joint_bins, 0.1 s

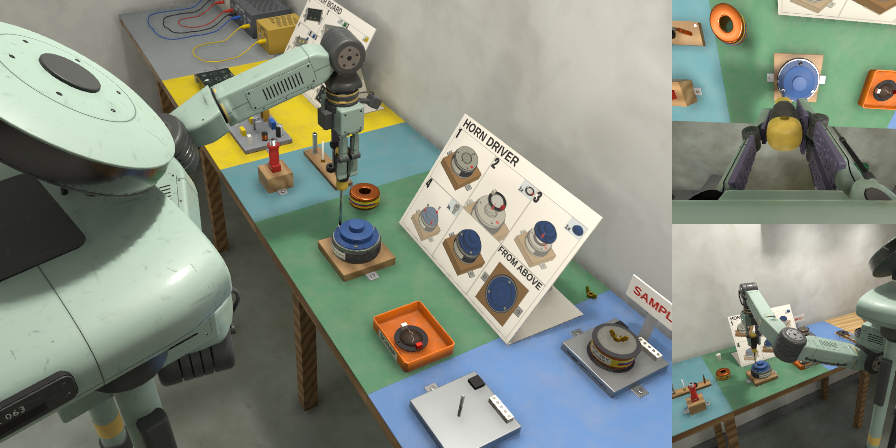R joints -70 108 73 85 72 107 -9, 704 216 232, 1 0 -100, -20 -98 -1, 31. Torso joints 616. Base. Camera -5 -594 924, 51 60 -62, 76 -65 0

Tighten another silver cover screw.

128 128 129 128 128 128 175 1 128 128 128 128
